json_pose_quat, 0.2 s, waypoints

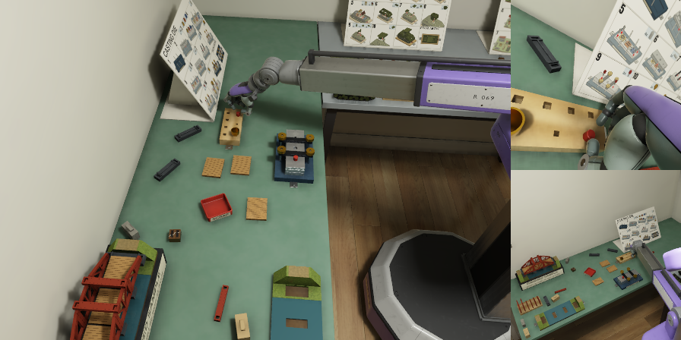R 877 -284 37, 1 2 -100, 89 -46 0, 7, tips 18 29 104, 18 66 105, 6 36 86, -9 31 78, -18 32 70. Base. Camera 758 807 975, 3 -66 -75, -100 -7 2
{"arm": {"position": [0.877, -0.284, 0.037], "rotation": [0.005, -0.854, -0.521, -0.008], "gripper": 0.007, "thumb": [0.018, 0.029, 0.104], "index": [0.018, 0.066, 0.105], "middle": [0.006, 0.036, 0.086], "ring": [-0.009, 0.031, 0.078], "little": [-0.018, 0.032, 0.070]}, "base": [0.000, 0.000, 0.000]}

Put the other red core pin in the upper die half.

{"arm": {"position": [0.877, -0.283, 0.023], "gripper": 0.008, "thumb": [0.018, 0.028, 0.104], "index": [0.017, 0.067, 0.105], "middle": [0.006, 0.036, 0.087]}}
